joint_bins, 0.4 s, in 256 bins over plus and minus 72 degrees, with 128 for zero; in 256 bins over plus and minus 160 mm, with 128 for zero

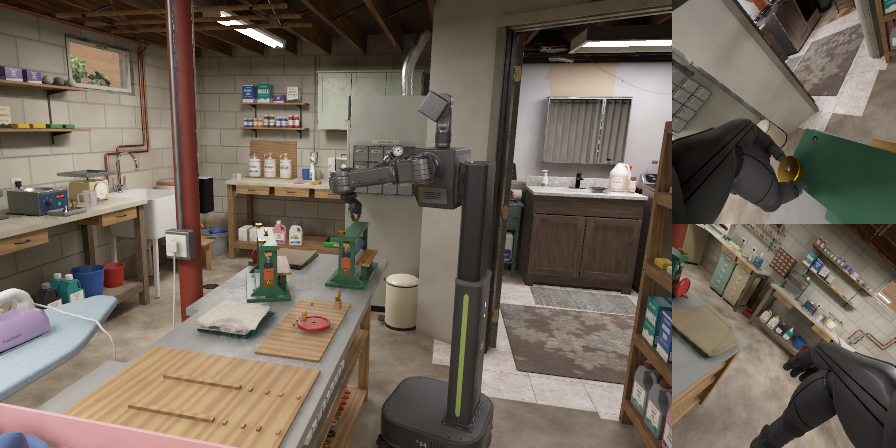R joints 83 83 -77 91 104 -51 -15, 544 -439 386, 14 13 -98, 93 32 17, 80, tips 13 -7 104, 17 86 105, 3 85 105, -11 86 102, -23 85 87. L joints 79 15 -92 80 106 -55 -47, 481 -87 239, 0 0 -100, 23 97 0, 11, tips 13 -23 104, 12 -57 105, 6 -37 53, -8 -35 48, -18 -35 43. Torso joints 858. Base. Camera -488 1894 667, 47 -86 -20, -88 -48 2

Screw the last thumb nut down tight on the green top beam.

128 128 128 128 128 128 128 255 128 128 128 128 128 128 128 128 128 128 128 128 128 128 128 127 120 131 112 139 109 96 1 128 128 128 128 128 128 128 128 128 128 128 128 128 128 128 127 128 128 128
